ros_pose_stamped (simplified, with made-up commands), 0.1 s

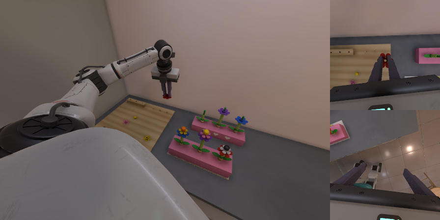R 366 -246 339, 0 0 -100, 0 -100 0, 128. L 501 512 191, 23 15 -96, 54 -84 0, 17. Base. Head 51 40. Camera 124 66 552, 48 60 -64, 78 -63 0
right_pose: {position: {x: 0.3656, y: -0.2460, z: 0.3392}, orientation: {x: 1.000, y: -0.001, z: 0.000, w: 0.000}}
right_gripper: {position: 0.1280}
left_pose: {position: {x: 0.5007, y: 0.5115, z: 0.1911}, orientation: {x: -0.949, y: -0.281, z: -0.134, w: 0.041}}
left_gripper: {position: 0.0167}
base: {forward: 0.0000, left: 0.0000, turn_left: 0.000}
head: {pan: 0.891, tilt: 0.693}

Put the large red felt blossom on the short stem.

right_pose: {position: {x: 0.3655, y: -0.2460, z: 0.3393}, orientation: {x: 1.000, y: -0.001, z: 0.000, w: 0.000}}
left_pose: {position: {x: 0.5265, y: 0.4636, z: 0.2027}, orientation: {x: -0.948, y: -0.285, z: -0.135, w: 0.042}}
left_gripper: {position: 0.0149}
